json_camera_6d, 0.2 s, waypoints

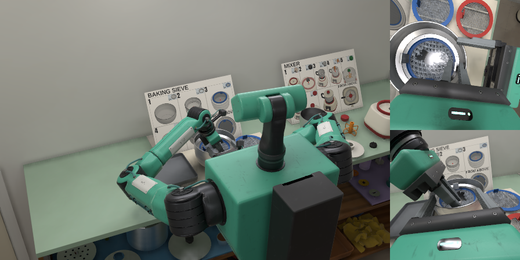R 109 69 1947, -38 -44 81, 92 -24 29, 100. L 106 81 1960, 43 64 64, 38 51 -77, 16. Base. Camera 1314, -2 -82 -57
{"right": {"position": [0.109, 0.069, 1.947], "rotation": [-0.068, -0.862, -0.502, 0.924, -0.244, 0.294], "gripper": 0.100}, "left": {"position": [0.106, 0.081, 1.960], "rotation": [0.817, -0.577, 0.020, 0.380, 0.511, -0.771], "gripper": 0.016}, "base": [0.000, 0.000, 0.000]}

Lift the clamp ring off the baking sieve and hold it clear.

{"right": {"position": [0.108, 0.071, 1.948], "rotation": [-0.069, -0.862, -0.502, 0.924, -0.245, 0.294], "gripper": 0.100}, "left": {"position": [0.106, 0.085, 1.963], "rotation": [0.816, -0.577, 0.019, 0.380, 0.511, -0.771], "gripper": 0.016}, "base": [0.000, 0.000, 0.000]}
